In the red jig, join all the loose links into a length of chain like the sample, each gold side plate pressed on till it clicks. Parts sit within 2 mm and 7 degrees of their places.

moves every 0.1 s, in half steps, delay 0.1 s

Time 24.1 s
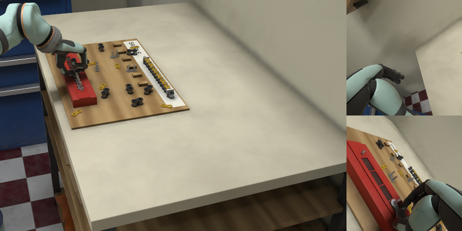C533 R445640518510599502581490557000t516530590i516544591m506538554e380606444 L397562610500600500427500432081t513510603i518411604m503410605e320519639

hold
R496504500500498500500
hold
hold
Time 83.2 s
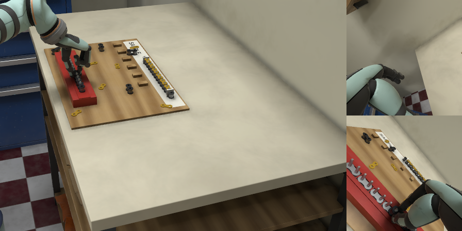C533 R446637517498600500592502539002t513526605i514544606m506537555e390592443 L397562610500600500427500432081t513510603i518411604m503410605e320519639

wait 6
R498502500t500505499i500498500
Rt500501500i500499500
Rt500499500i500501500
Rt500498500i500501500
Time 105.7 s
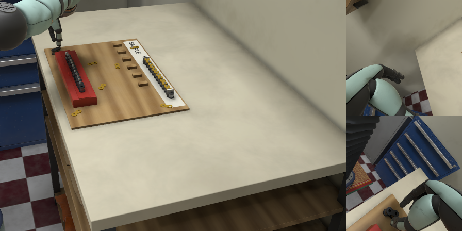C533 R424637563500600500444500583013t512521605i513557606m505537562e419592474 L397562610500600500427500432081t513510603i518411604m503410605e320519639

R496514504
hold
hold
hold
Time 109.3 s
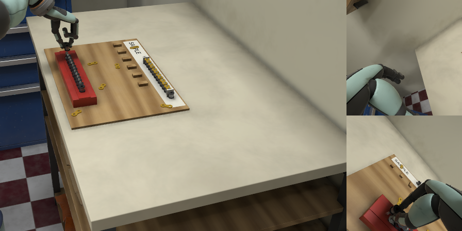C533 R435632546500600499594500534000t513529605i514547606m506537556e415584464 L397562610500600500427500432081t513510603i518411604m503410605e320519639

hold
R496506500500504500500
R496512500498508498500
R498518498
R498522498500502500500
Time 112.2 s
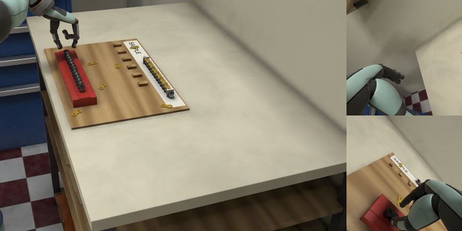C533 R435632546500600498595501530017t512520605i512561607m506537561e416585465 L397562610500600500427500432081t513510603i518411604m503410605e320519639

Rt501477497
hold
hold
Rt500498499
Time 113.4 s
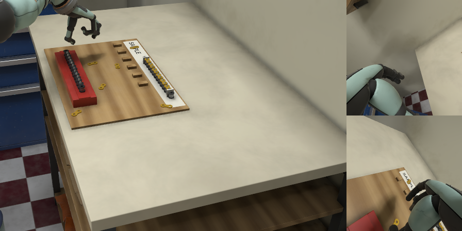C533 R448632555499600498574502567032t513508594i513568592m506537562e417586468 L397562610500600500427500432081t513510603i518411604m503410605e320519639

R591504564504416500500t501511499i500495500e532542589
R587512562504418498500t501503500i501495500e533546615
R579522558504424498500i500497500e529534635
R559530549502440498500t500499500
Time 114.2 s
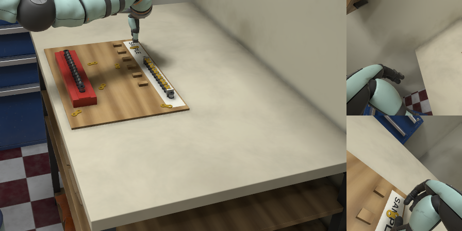C533 R478641577500600500486500599016t514519591i514557591m506537562e427596510 L397562610500600500427500432081t513510603i518411604m503410605e320519639

R498514500t500500499i500499500m499500500
R498508500500500500500t501501500i500502500
hold
Rt500501501m500500501
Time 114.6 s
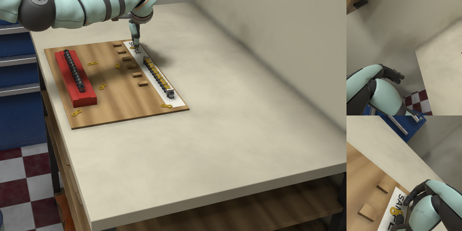C533 R478644577500600500485500599012t514521590i515555591m505536561e426597512 L397562610500600500427500432081t513510603i518411604m503410605e320519639

hold
hold
R498508500
R496516500500502500500t500503499i500498500
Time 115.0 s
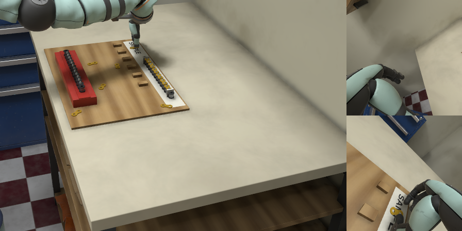C533 R478644577500600500485500599013t514522591i515557591m505536562e426597512 L397562610500600500427500432081t513510603i518411604m503410605e320519639

R496516500t500505499i500495500
R498512500
R498506500i500495500
R496502500i500495500
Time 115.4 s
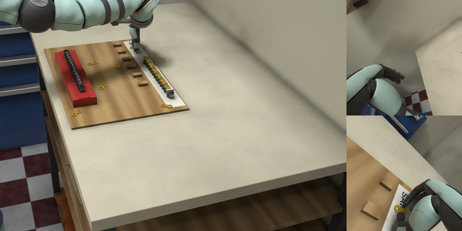C533 R478647577500600500486500599007t514526590i515553591m505536562e426598512 L397562610500600500427500432081t513510603i518411604m503410605e320519639

hold
Rt500501500i500495500
Rt500502500i500495500
hold
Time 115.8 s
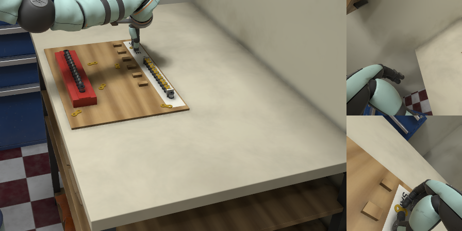C533 R478647577500600500486500599003t514527590i515549591m505536562e426598512 L397562610500600500427500432081t513510603i518411604m503410605e320519639

Rt500503500i500495500
Rt500504500
Rt501500500i500499500
Rt501502498i501497498m500500498
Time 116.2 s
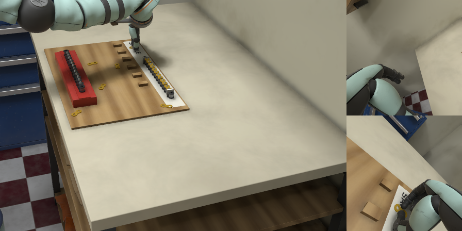C533 R478647577500600500486500599000t514529591i515546592m505536562e426598512 L397562610500600500427500432081t513510603i518411604m503410605e320519639

Rm500500497
R498498498t500504498i501496498
R496492496500502498500t500504499m500500497
R494482490500506498500m500500497
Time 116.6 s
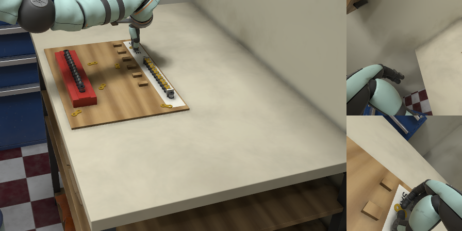C533 R478647577500600500486500599000t515528590i516546592m505536560e426598512 L397562610500600500427500432081t513510603i518411604m503410605e320519639

R492474482500510500500
R487470472500516500500
R483464462500522500500
R479466452500524502500m500501499
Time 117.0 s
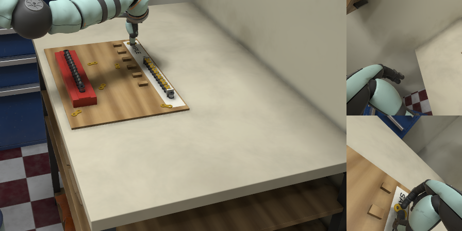C533 R476641572501600500496501600000t515529591i516546592m505536557e426598503 L397562610500600500427500432081t513510603i518411604m503410605e320519639

R477470447502528502500
R477478445502530502500
R475486443500530502500
R475494443500530502500
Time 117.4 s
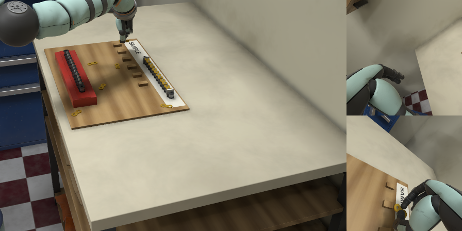C533 R472635560500600500518500598001t515529591i516546592m505537556e423594484 L397562610500600500427500432081t513510603i518411604m503410605e320519639

R477500445500530500500
R477502445500530500500
R477500445500530502500
R477500443500530502500
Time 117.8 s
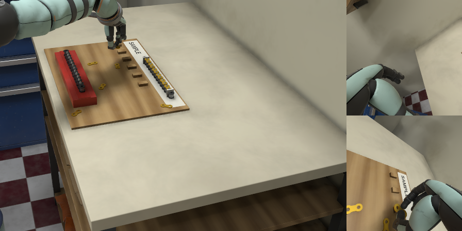C533 R467635548500600500541500591001t515529591i516546592m505537556e417587468 L397562610500600500427500432081t513510603i518411604m503410605e320519639

R477500445500530500500
R477502445500530500500
R475502445500530502500
R475500443500530502500
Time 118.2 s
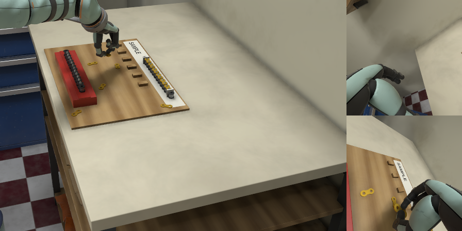C533 R462635535500600501561499579001t515529591i516546592m505537556e411576457 L397562610500600500427500432081t513510603i518411604m503410605e320519639

R475500445498530500500
R475502447498530500500
R475502447500530502500
R475502443500530502500
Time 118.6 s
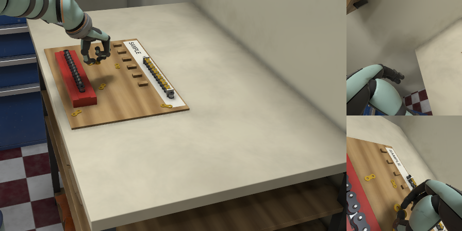C533 R457635523500600501577500563000t515529591i516546592m505537556e404564451 L397562610500600500427500432081t513510603i518411604m503410605e320519639

R477502441498530500500
R479502444498528500500
R479502450500526500500
R483502460500522500500
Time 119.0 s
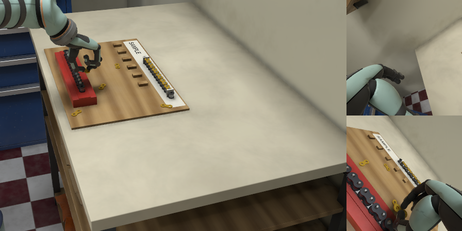C533 R453635511499600501589500545000t515529591i516546592m505537556e394570442 L397562610500600500427500432081t513510603i518411604m503410605e320519639

R487502470498518500500
R490502480498512500500
R494502490500506500500
R496504496
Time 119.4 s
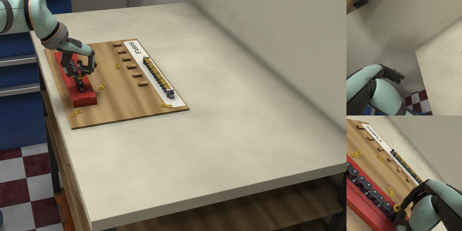C533 R450635505500600501594500534000t515529591i516546592m505537556e387573438 L397562610500600500427500432081t513510603i518411604m503410605e320519639

R498506498
R498504500498500500500
hold
hold
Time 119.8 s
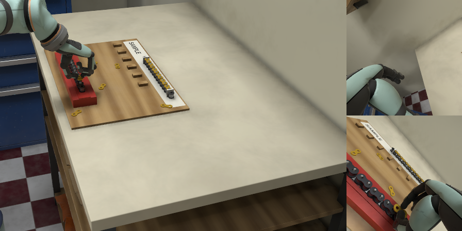C533 R450636505500600501594500534000t515529591i516546592m505537556e387573438 L397562610500600500427500432081t513510603i518411604m503410605e320519639

R498502498510502502500
R498506498518502506500
R498508498512500504500
R498510500504500502500
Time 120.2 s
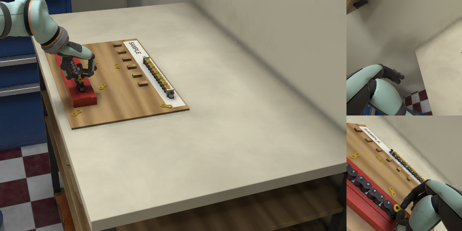C533 R450636505497600508594500533000t515529591i516546592m505537556e385575437 L397562610500600500427500432081t513510603i518411604m503410605e320519639

R498510500
R498508500
hold
hold
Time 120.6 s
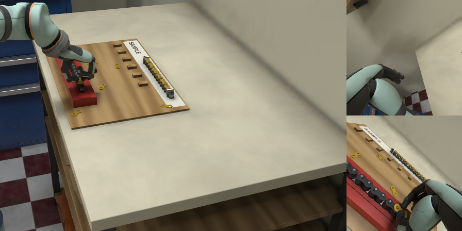C533 R450638505496600509594500533000t515529591i516546592m505537556e385576437 L397562610500600500427500432081t513510603i518411604m503410605e320519639

hold
R498502500i500497499
R498500500t500501499i500499499
Rt500499500i500501500
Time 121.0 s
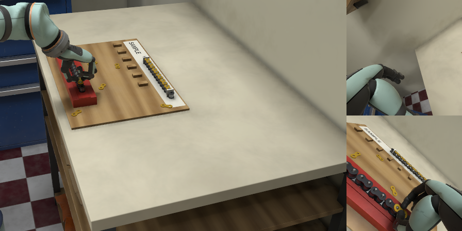C533 R450638505496600509594500533000t515529591i516546592m505537556e385576437 L397562610500600500427500432081t513510603i518411604m503410605e320519639

hold
Rt500498500i500502500
R496498500t500499500m500500501
R496492492500510498500t500494501i499508500m500499503
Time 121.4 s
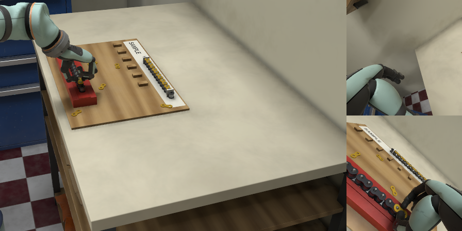C533 R450638505496600509594500533003t515527591i516547592m505537556e385576437 L397562610500600500427500432081t513510603i518411604m503410605e320519639

R498488480498524498500t500495500m500499504
R497494462494544500500t500497500m500500504
R499502446492564500500i499503500m500500503
R499514436490578500500m500500502
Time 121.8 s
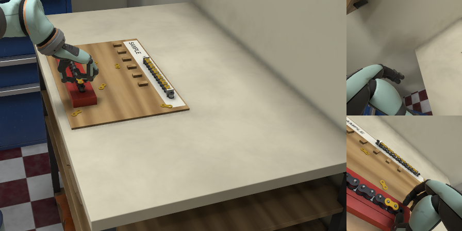C533 R450636499499600507600501508010t515523591i515555592m505537560e383577436 L397562610500600500427500432081t513510603i518411604m503410605e320519639

R498524434490582500500m500500502
R501530446492568500500
R499532462492548500500
R497524478494526500500
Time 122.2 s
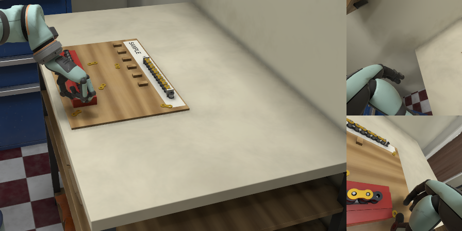C533 R451641486501600502590500456010t515523591i514556592m505537562e385579437 L397562610500600500427500432081t513510603i518411604m503410605e320519639

R498514492498510500500
R498508498
hold
hold
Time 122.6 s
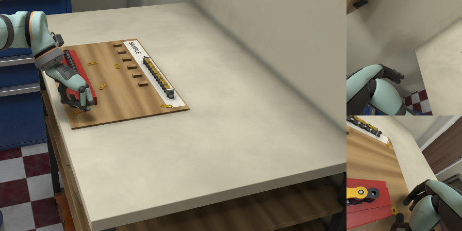C533 R451644484500600500586500449010t515523591i514556592m505537562e387580438 L397562610500600500427500432081t513510603i518411604m503410605e320519639

hold
R496508500500502500500
R496516500500504502500t500503500i500497500
R498518500t500505500i501495500
R498514500500502500500i501495500
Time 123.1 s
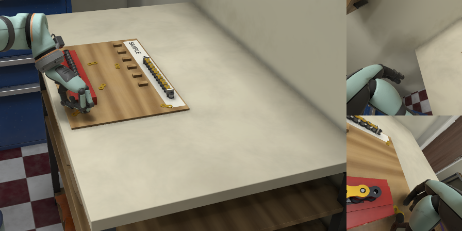C533 R451646484500600500585500448010t515524591i514555592m505537562e387581439 L397562610500600500427500432081t513510603i518411604m503410605e320519639

Ri501495500
Ri501495500
Rt500501500i500495500
Rt500501500i500495500
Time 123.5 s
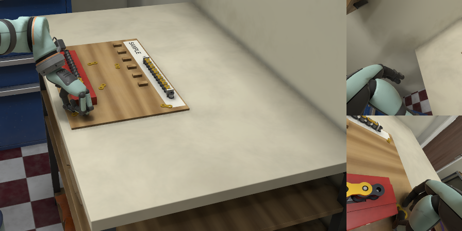C533 R451647484500600500585500447003t515528591i516550592m505537562e388581439 L397562610500600500427500432081t513510603i518411604m503410605e320519639

Rt500503500i500495500
Rt500504500i501495500
Rt500502499i500498499m500500499
Rt500503497i500497497m500500497
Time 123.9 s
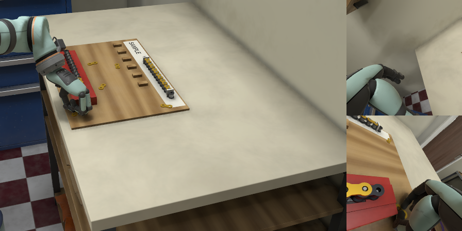C533 R451647484500600500585500447000t515529592i515546593m505537562e388581439 L397562610500600500427500432081t513510603i518411604m503410605e320519639

hold
R496498500m500500497
R496488502m500500497
R498474506500496500500t500502499i500498499
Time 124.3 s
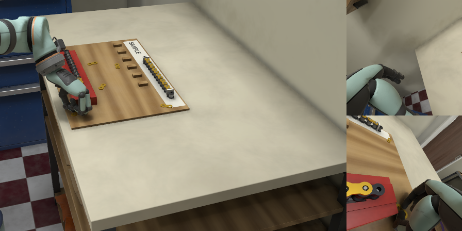C533 R450647484500600500585501447000t515529590i516546592m505537560e388581439 L397562610500600500427500432081t513510603i518411604m503410605e320519639

R498462510500490500500e500474496
R494458520498482500500
R495458530498474498500
R495468536500466500500
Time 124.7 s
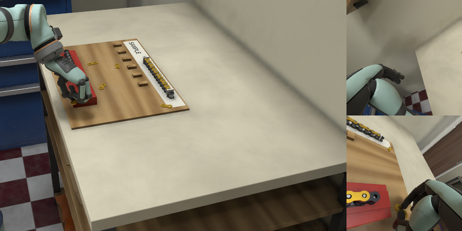C533 R450640487499600500589500454000t515529590i516546592m505537557e387577438 L397562610500600500427500432081t513510603i518411604m503410605e320519639

R495480540500462500500
R493490542500462500500
R493498542500462500500
R493500544500462500500
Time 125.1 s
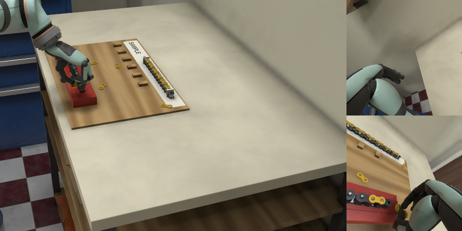C533 R449634495500600499598500480000t515529590i516546592m505537557e387576438 L397562610500600500427500432081t513510603i518411604m503410605e320519639

R493500544500462500500
R493500542502460500500
R493500542502462498500
R493500538500466498500t500503499i500497499
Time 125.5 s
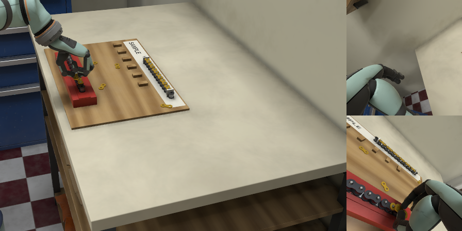C533 R448634505500600499600500509000t515529590i516546592m505537557e389576439 L397562610500600500427500432081t513510603i518411604m503410605e320519639

R495502532500470500500i501497499m500500499e512488506
R495502522500478500500e510488506
R494504514502488500500
R496506506502494500500
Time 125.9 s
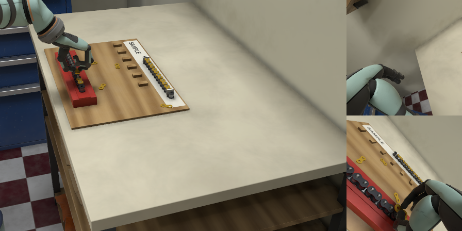C533 R448635512501600498595500531000t515529590i516546592m505537557e392574440 L397562610500600500427500432081t513510603i518411604m503410605e320519639

R498508502
hold
hold
Rm500500501
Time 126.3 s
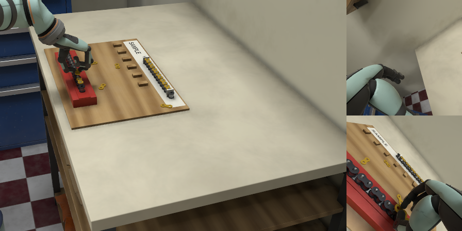C533 R448636513501600499594499534000t515529590i516546592m505537556e392574441 L397562610500600500427500432081t513510603i518411604m503410605e320519639

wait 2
R496506498502502498500
R496512500504502494500
R496512500
R498508500
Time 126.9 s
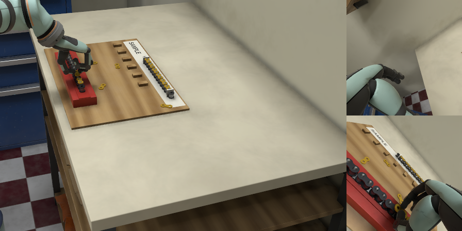C533 R447637513503600501594497533000t515529590i516546592m505537557e391577440 L397562610500600500427500432081t513510603i518411604m503410605e320519639

R498504500500502500500
hold
hold
Rt501502500i500498499
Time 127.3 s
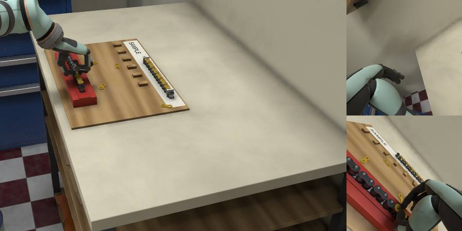C533 R447638513503600501595497532000t514529590i516546592m505537557e391578440 L397562610500600500427500432081t513510603i518411604m503410605e320519639

Rt500501500i500499500
R498500500t500499500i500501500
Rt500498500i500502500
Rt500497500i500503500
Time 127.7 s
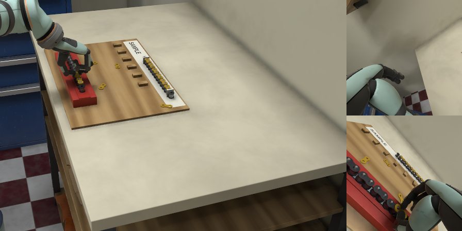C533 R447638513503600501595497532001t514528591i516546592m505537557e391577440 L397562610500600500427500432081t513510603i518411604m503410605e320519639

R498498500i499504500m500500502
R502494500500508500500t500493500i499509500m500500503
R506490502500518500500t500494501m500500504
R514492506500532500500t500497500i499506500m500500503
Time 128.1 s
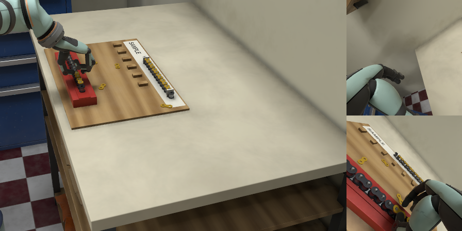C533 R448637513503600501596497528009t514524591i515553592m505537559e391577440 L397562610500600500427500432081t513510603i518411604m503410605e320519639

R524496507500548502500m500500502
R532502509500564504500
R538510509500574502500
R538518505500572502500
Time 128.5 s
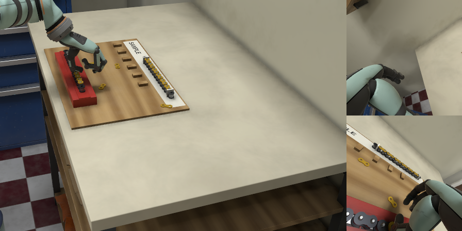C533 R454637514501600500599499487012t514522591i514557592m505537562e401576448 L397562610500600500427500432081t513510603i518411604m503410605e320519639

R532524505500562502500
R522526507500546500500
R512526506500530500500
R504520502500516500500
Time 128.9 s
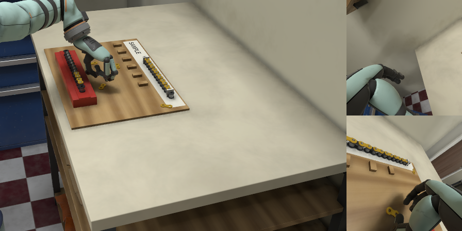C533 R461642515500600500585500448012t514522591i514557592m505537562e411585459 L397562610500600500427500432081t513510603i518411604m503410605e320519639

R500510502
R498504500
hold
hold
